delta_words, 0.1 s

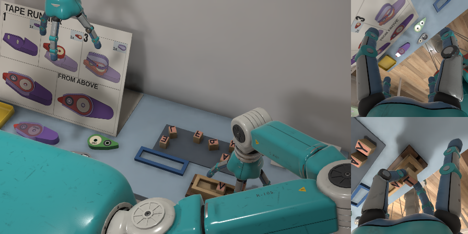R 162 935 645, 0 100 0, -38 0 -92, 22, tips 0 -17 123, 84 0 118, 0 18 123, -81 0 118. L -250 669 882, 0 100 0, 94 0 -35, 126, tips 0 73 123, 73 0 123, 0 -73 123, -73 0 123. Camera 1809, 0 73 68, 100 0 0

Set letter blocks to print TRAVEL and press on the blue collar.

R down 10 tipaway 0 close 14t500505498i504500497m500492497r499500500 L right 0
